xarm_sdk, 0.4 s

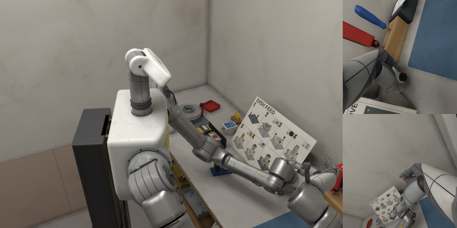R 578 -107 435, -7 97 -23, 99 4 -12, 104, tips 9 -10 133, 25 112 135, 7 113 135, -11 113 131. L 697 118 23, 9 33 -94, -97 25 0, 24, tips 14 -23 134, 17 -79 135, 7 -47 80, -11 -43 71. Base. Camera 145 -897 1165, 0 83 -55, 100 -3 -4
right.set_servo_cartesian([578.4, -107.4, 435.5, -153.6, -74.8, 66.8])
right.set_gripper_position(850)
right.move_thumb(8.8, -10.0, 133.1)
right.move_index(24.9, 112.2, 134.9)
right.move_middle(6.5, 112.7, 135.3)
right.move_ring(-11.4, 113.1, 131.3)
left.set_servo_cartesian([697.4, 118.5, 22.5, 179.9, 20.2, -104.6])
left.set_gripper_position(196)
left.move_thumb(14.0, -22.8, 134.1)
left.move_index(16.6, -79.2, 135.4)
left.move_middle(6.7, -46.8, 80.0)
left.move_ring(-11.0, -43.5, 71.1)
base.move(0.0, 0.0, 0.0)

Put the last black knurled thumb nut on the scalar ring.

right.set_servo_cartesian([578.3, -107.4, 435.5, -153.9, -74.8, 67.0])
left.set_servo_cartesian([696.4, 118.6, 16.5, 180.0, 20.2, -104.6])
left.set_gripper_position(166)
left.move_thumb(14.4, -26.4, 133.9)
left.move_index(16.3, -76.4, 135.2)
left.move_middle(6.7, -46.8, 81.0)
left.move_ring(-11.0, -43.5, 72.1)
